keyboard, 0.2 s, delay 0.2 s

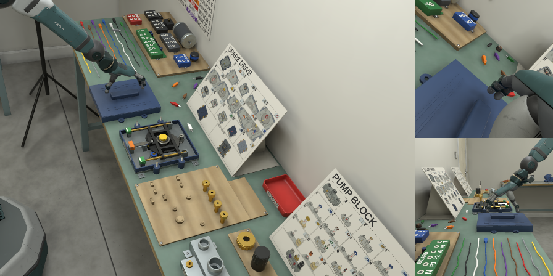R -191 1051 1403, 0 100 6, 91 -2 42, 96, tips 15 -21 118, 21 115 119, 4 116 120. Base. Camera 1109, 8 67 74, 99 -12 0

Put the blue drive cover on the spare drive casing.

> f6
